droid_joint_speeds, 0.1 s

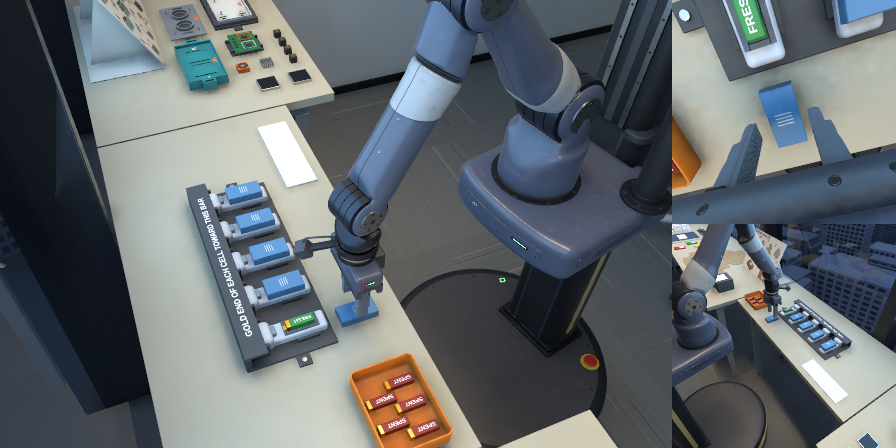R joints 0 48 99 0 33 12, 468 -1 50, -1 0 -100, -21 -98 0, 47. Torso joints 529. Base. Camera 863 532 933, -38 -57 -73, -83 55 0

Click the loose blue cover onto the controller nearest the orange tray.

[0.01, 0.06, 0.00, 0.00, -0.06, 0.00, 0.57, 0.000, 0.000, 0.000, 0.00]
